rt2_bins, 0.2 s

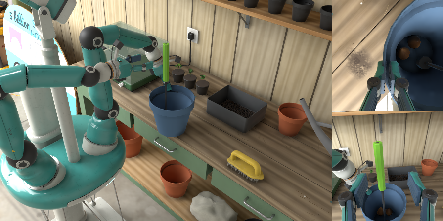R 236 272 1333, 7 99 -11, 100 -7 0, 64. L 143 499 1073, 29 23 -93, 66 -75 2, 5. Camera 1077 -462 1938, -56 57 -60, 71 70 0

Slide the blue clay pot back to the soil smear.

0 133 110 127 121 129 123 86 128 128 128 128 128 128 255
